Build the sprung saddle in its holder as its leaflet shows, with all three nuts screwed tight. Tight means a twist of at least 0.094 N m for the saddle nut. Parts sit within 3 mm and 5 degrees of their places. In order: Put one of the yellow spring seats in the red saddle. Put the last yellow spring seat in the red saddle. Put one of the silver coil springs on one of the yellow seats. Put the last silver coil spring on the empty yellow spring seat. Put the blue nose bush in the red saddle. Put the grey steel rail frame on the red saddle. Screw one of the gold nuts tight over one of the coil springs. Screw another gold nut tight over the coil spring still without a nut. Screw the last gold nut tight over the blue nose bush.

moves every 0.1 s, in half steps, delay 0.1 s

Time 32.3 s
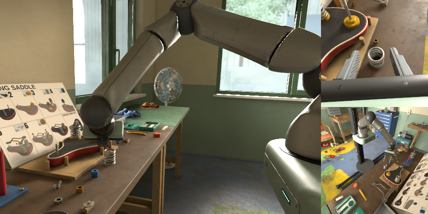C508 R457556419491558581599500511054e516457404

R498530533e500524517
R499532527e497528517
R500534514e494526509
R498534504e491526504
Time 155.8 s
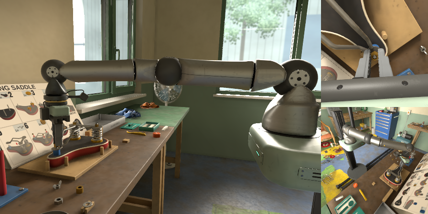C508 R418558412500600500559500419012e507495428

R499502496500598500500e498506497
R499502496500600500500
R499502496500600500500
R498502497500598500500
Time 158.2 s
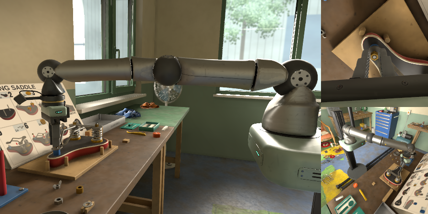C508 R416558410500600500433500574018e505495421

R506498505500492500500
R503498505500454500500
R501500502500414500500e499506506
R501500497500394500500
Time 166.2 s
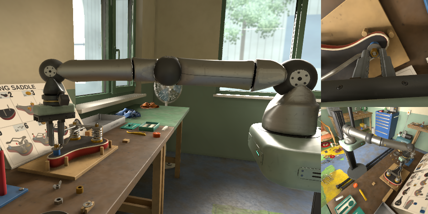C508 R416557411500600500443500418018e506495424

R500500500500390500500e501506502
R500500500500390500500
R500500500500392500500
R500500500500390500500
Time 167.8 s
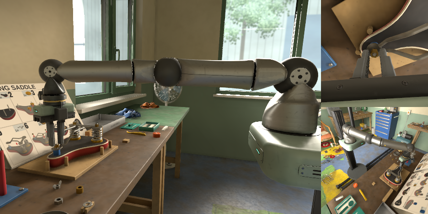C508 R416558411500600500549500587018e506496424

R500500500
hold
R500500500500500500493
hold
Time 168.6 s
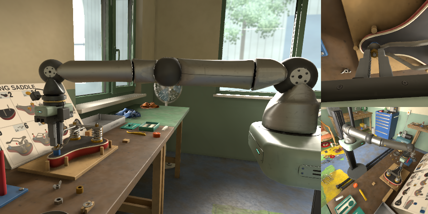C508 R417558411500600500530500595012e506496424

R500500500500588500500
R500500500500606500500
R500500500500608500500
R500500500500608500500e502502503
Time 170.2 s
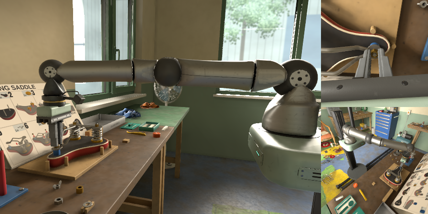C508 R417558411500600500479500402012e506496424

R498500501501610502500
R498500501501610502500e503498508
R498500501500610500500
R498500501500610500500
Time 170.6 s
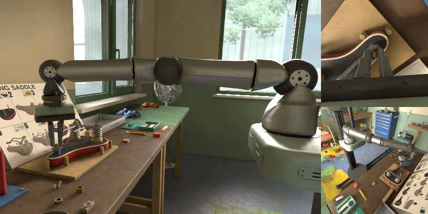C508 R417558411500600500414500449012e506495424

R498500501501608502500
R500500500501604502500e501500509
R500500500500600500500
R500500500500590500500
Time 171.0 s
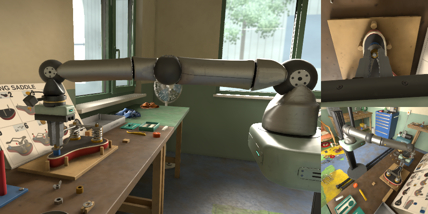C508 R417558411500600500404500528012e506494424

R500500500500576500500
R500500500500544500500
R500500500500516500500
hold
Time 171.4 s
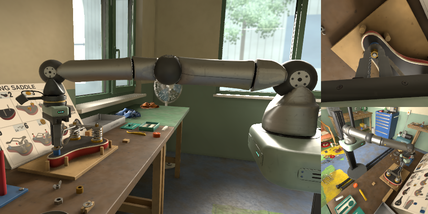C508 R417558411500600500432500573012e506494424

hold
R500500500500498500515
R500500500500498500506
hold
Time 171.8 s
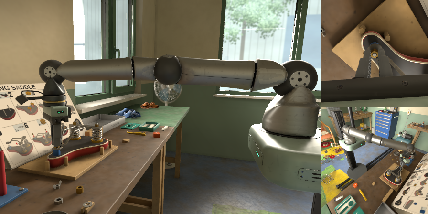C508 R417558411500600500433500574017e506494424

hold
R500500500500494500500
R500498500500454500500
R500498500500412500500
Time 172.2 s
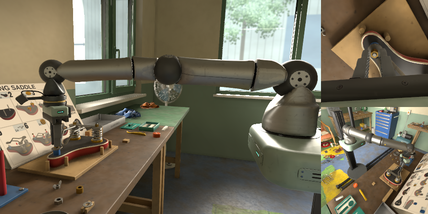C508 R417558411500600500431500573018e506494424

R500498500500394500500e503506505
R500500500500392500500
R500502500500392500500
R500500500500390500500
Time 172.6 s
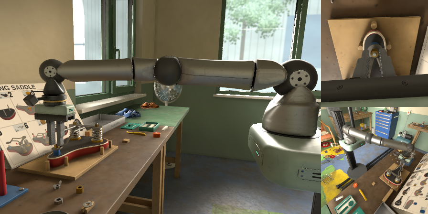C508 R417558411500600500400500508018e506495424

R500498500500390500500
R500498500500392500500e498508501
R500500500500390500500
R501502502500390500500
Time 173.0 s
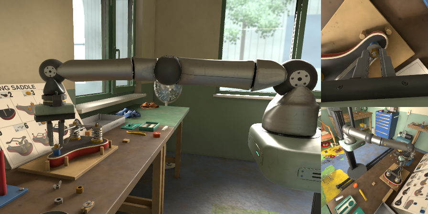C508 R416557411500600500427500432018e506495424

R500500500500392500500
R500500500500392500500
R500500500500390500500
R500500500500390500500
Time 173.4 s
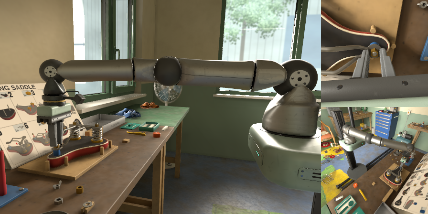C508 R416558411500600500501500400018e506495425

R500500500500392500500e500506500
R500500500500392500500
R500500500500392500500
R499500498501390502500
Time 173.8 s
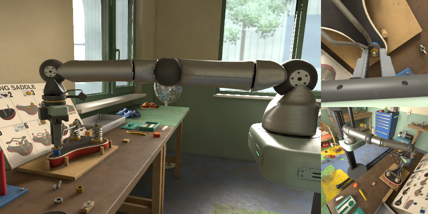C508 R417558411500600500575500433018e506496425

R500500500501390502500e501504502
R499500503500392500500
R500498500500390500500
R500498500500392500500
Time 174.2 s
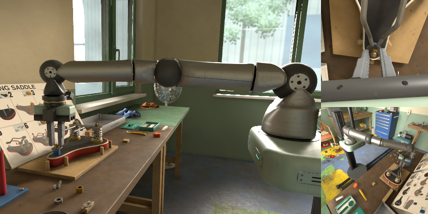C508 R417558411500600500599500510018e506496424

R500502500500396500500
R499502498500400500500
R500500500500410500500e503506505
R500502500500424500500
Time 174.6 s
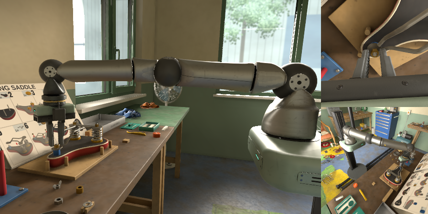C508 R416558411500600500562500578018e506496424

R498504501500456500500
R500502500500484500500
hold
R500498500500502500493
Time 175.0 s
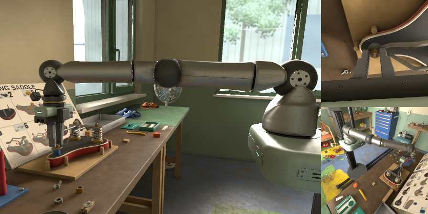C508 R416558411500600500530500595018e506497424

hold
R500500500500500500496
hold
R500500500500508500496
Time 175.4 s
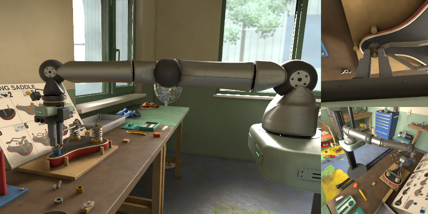C508 R416558411500600500530500595012e506496424

R500500500500546500500
R500500500500586500500
R500500500500606500500
R500500500500610500500e499500503
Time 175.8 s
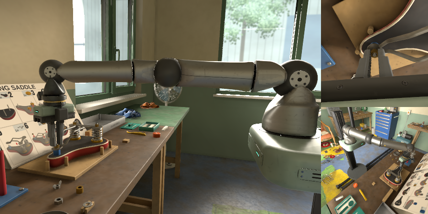C508 R417558411500600500560500580012e506496424

R500500500500608500500
R499500498500610500500
R499500498500610500500e499504498
R499500498500610500500
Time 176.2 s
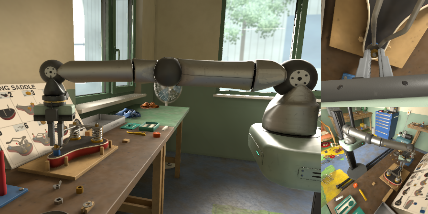C508 R417558411500600500600500509012e506495425

R499500498500608500500
R499500498500610500500
R499500498500610500500
R499500498500608500500e499506498
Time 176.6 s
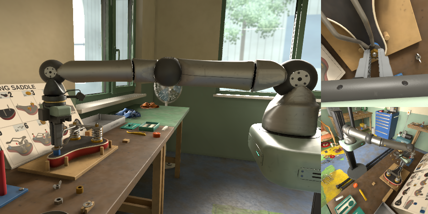C508 R417558411500600500574500432012e506495424

R499500498500608500500
R499500498498610501500
R497500499498610501500
R497500499500608500500
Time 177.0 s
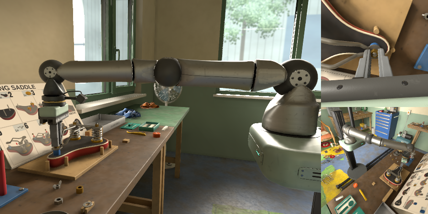C508 R417558411500600500500500400012e506496424

R497500499501608502500
R498500501501610502500e499502506
R498500501500610500500
R498500501500610500500
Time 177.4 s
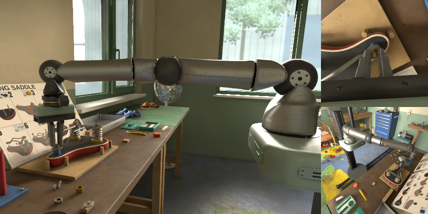C508 R417558411500600500426500432012e506495424

R498500501501610502500
R498500501501610502500
R498500501500604500500e503504505
R500500500500598500500
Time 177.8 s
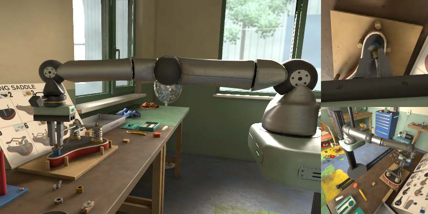C508 R417558411500600500400500509012e506494423

R500500500500590500500
R500500500501576502500
R500500500501546502500
hold
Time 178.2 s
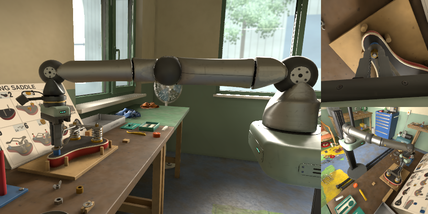C508 R417558411500600500428500569012e506495424

hold
hold
R500500500500500500514
R500500500500500500507
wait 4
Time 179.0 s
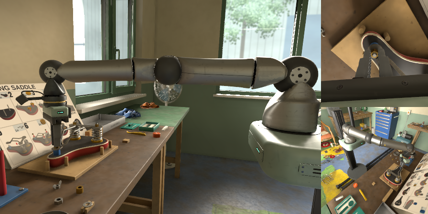C508 R417558411500600500433500574012e506494425

hold
hold
R500500500500476500500
R500498500500432500500
R500498500500400500500
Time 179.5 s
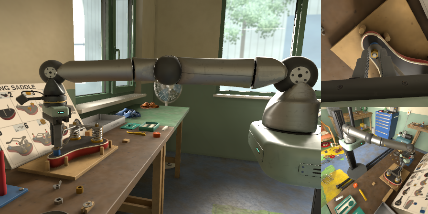C508 R417558411500600500428500569019e506494425

R500498500500392500500
R500500500500390500500
R500500500500390500500
R500500500500392500500
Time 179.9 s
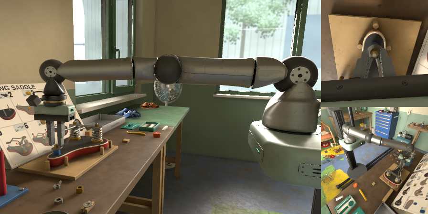C508 R417558411500600500400500497019e506493425

R500500500500392500500
R500500500502390499500e498514497
R500500500502390499500
R500502500500392500500
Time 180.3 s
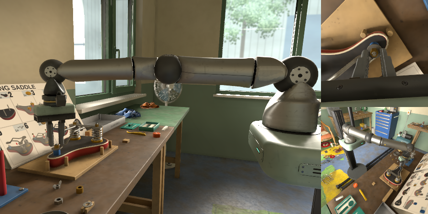C508 R416558411500600500435500424019e506494425

R500500500500392500500
R501500502500390500500
R500500500500390500500
R498498501500392500500e501506497
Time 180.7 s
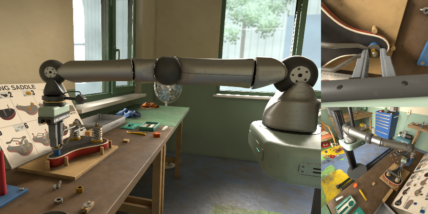C508 R417558411500600500512500401019e506494425

R499500498500392500500
R500502500500390500500
R500500500500390500500
R500500500500390500500e500504500
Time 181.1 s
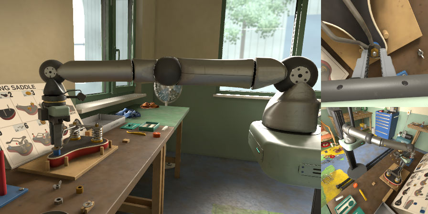C508 R416558411500600500581500442019e506495424

R500500500501392502500
R500500500501392502500
R500500500500390500500
R500500500500392500500
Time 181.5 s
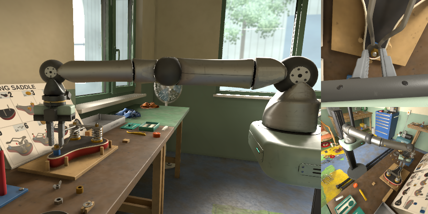C508 R416558411500600500598500520019e506495425

R500500500500398500500e500506500
R500500500500406500500
R500502500500416500500
R498500501501438502500
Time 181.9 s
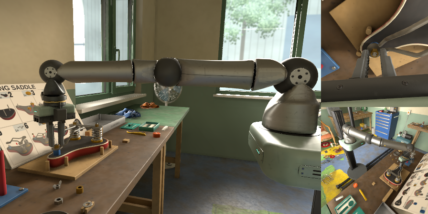C508 R417558411500600500556500583019e506496424

R500500500500472500500
R500500500500494500500
hold
R500500500500500500493
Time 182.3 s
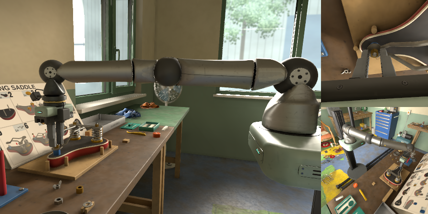C508 R417558411500600500530500595019e506495425

hold
R500500500500500500496
hold
R500500500500500500496
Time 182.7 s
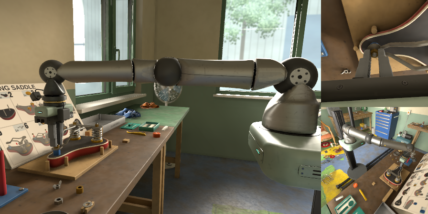C508 R416558411500600500530500595012e506495425

hold
R500500500500526500500
R500500500500570500500
R500500500500598500500
R500500500500606500500
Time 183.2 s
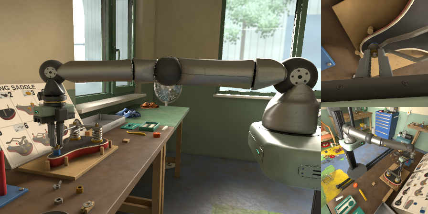C508 R417558411500600500561500579012e506495425

R500500500500610500500
R500500500500610500500
R499500498500608500500e498512501
R499500498500608500500
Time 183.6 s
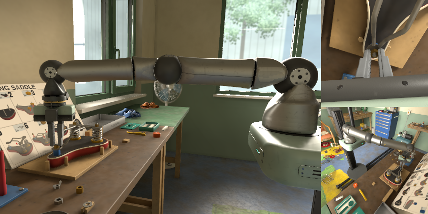C508 R417558411500600500600500509012e506494424

R500500500500610500500
R499500498500610500500
R499500498500610500500e501504502
R499500498500610500500
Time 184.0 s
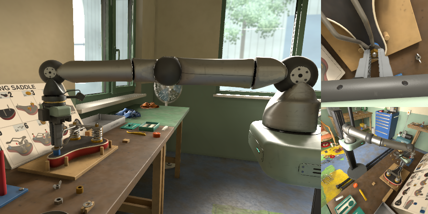C508 R417558411500600500574500433012e506495424

R499500498498610501500
R497502499499610503500
R498502501500608500500
R498502501500608500500e499502498
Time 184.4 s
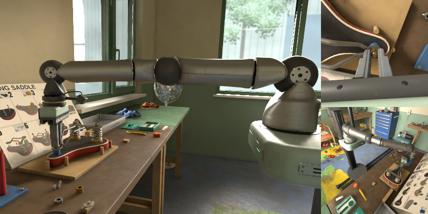C508 R417558411500600500500500400012e506495425

R498500501500606500500
R500500500500606500500
R500500500500598500500
R498500501501584502500
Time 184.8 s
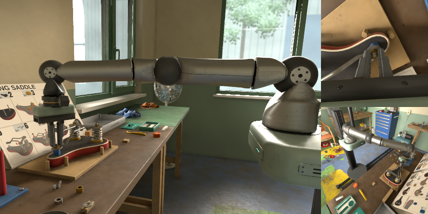C508 R417558411500600500428500431012e506495424

R498500501501574502500
R498500501500570500500e501508502
R500500500500566500500
R500500500500560500500
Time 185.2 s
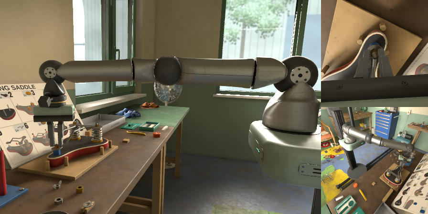C508 R417558411500600500402500479013e506495424

R499500498500542500500
R500500500500520500500
R500500500500506500504
hold
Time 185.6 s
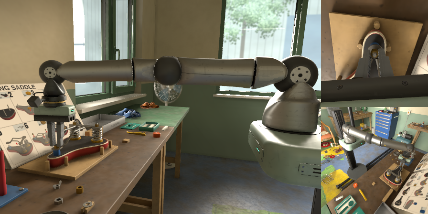C508 R417558411500600500400500504014e506495424

hold
hold
hold
R500500500500500500514
R500500500500500500505
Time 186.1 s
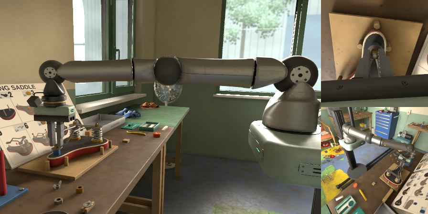C508 R417558411500600500400500505027e506495424

R500488500500500500493
R503464501
R516442499500500500540
R536432499500500500540
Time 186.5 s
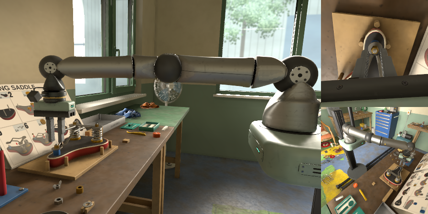C508 R417553411500600500400500505035e506493425

R550430502500500500519e531450583
R555432499e531456573
R547442497e530460554
R535456498e522472536
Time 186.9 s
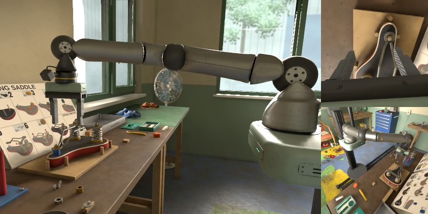C508 R428538411500600501400500505070e512482441

R522474500
R510488500
hold
hold
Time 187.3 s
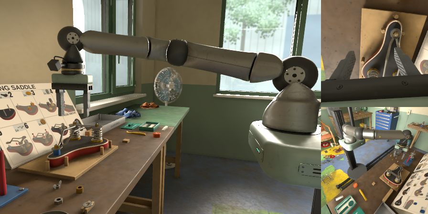C508 R432533411500600500400500505070e515477446

hold
hold
hold
hold
